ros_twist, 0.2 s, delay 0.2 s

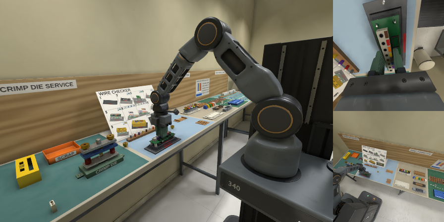R 131 -450 57, 0 0 -100, -13 99 0, 24. Base. Camera 572 111 366, -63 -74 -26, -76 65 -3

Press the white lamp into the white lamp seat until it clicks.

twist: {linear: {x: 0.000, y: 0.000, z: 0.000}, angular: {x: 0.00, y: 0.00, z: 0.00}}
gripper: {position: 0.034}
cmd_vel: {linear: {x: 0.000, y: 0.000}, angular: {z: 0.00}}
